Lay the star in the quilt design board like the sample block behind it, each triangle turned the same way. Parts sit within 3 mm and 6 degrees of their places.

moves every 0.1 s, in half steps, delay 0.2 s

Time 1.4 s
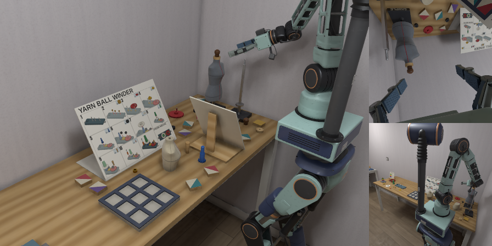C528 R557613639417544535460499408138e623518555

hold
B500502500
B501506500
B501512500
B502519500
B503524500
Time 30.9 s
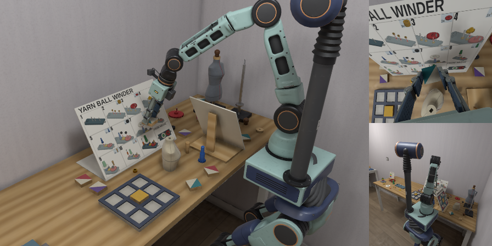C528 R465663550467592519550500587047e561550528

R510536400500508500500
R515536403500508500500e483506465
R518538400498508500500
R520540402498508500500
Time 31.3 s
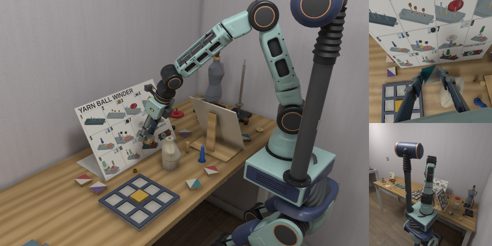C528 R465670531467592521554500584047e556551519

R519542406500508500500
R521544408500508500500
R519544418498508500500
R515542435498508500500
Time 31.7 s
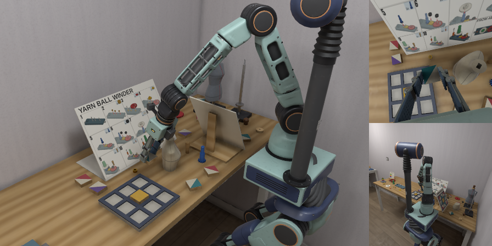C528 R469679509468592523559500581047e551554509

R510540455
R508532471500502500500
R504522484
R501514494
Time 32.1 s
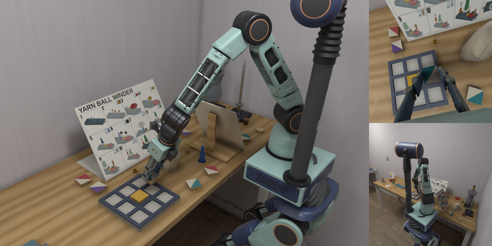C528 R472688497469592524563500578047e546558502

R500506500
R500502500
hold
R500500500500502500500
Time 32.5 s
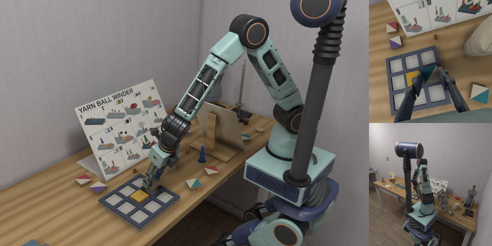C528 R472691495469592524563500578047e545559501

hold
hold
hold
R500506500
R500512500
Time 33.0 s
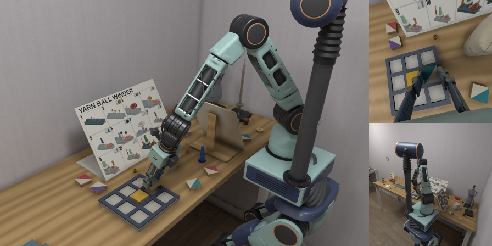C528 R472691495469592525564500577047e545559501

R502514500498500498500
R502514500
R500514500
R500514498
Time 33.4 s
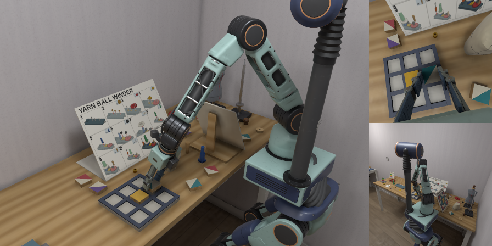C528 R472694495470592524564500577047e543560500

R500512500
R500508502
R500506500500502500500
R500504500
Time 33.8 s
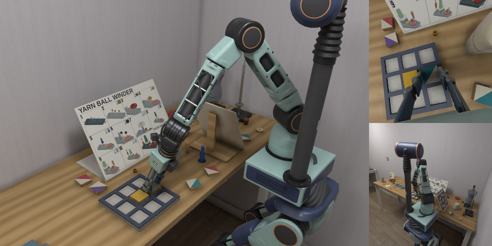C528 R472696495470592524564500577047e541561499

hold
hold
R500502500500500500510
R500502500500500500504
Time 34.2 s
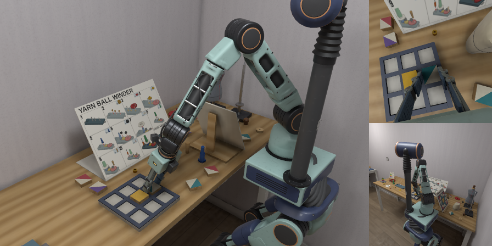C528 R472696495471592524564500577047e541561499

hold
hold
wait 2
R500488500
R500474500
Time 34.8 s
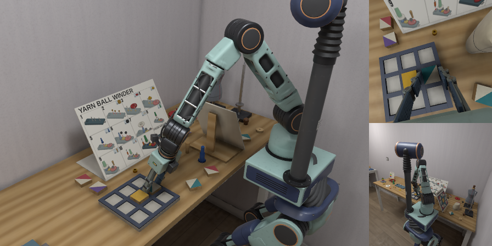C528 R472697495471592524564500577051e541562499

R499454506500504500500
R498436514500508500515
R498422530500512500500
R497414550500518500500
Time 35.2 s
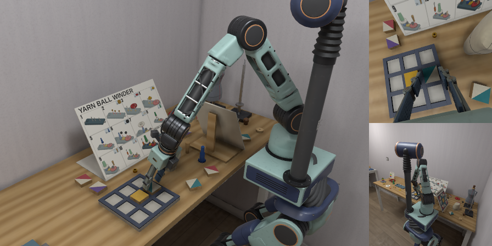C528 R472689496471592525566500575051e546557502

R497422566500518498500
R498430576500518498500
R496440584500518500500
R498444591500518500500
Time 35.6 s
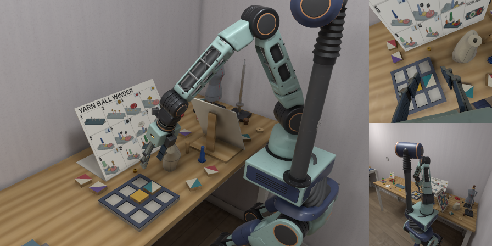C528 R472672508475593528574500567066e556551509

R499452595502518500500
R501456595502516500500
R503462593500514498500
R504464600500516500500
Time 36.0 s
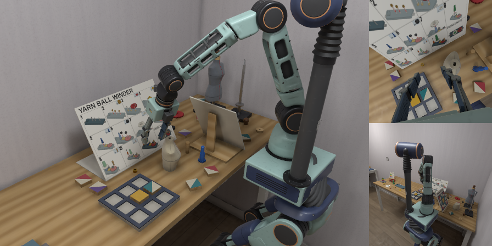C528 R472660528478593531583501556066e562549515

R507472598502516500500
R508474600502514500500
R510478600500514500500
R516482603500514500500
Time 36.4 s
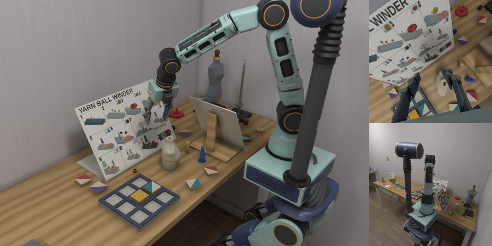C528 R474652552483593533589500545066e564548519

R520488602502514500500
R525492600502512500500
R531496599500512500500
R537500600500514500500
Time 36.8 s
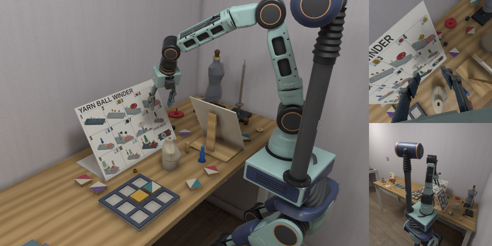C528 R478649572486593535593500537066e564548524

R539506594502512500500
R544508593502512500500
R550510590502510500500
R554512588500510500500
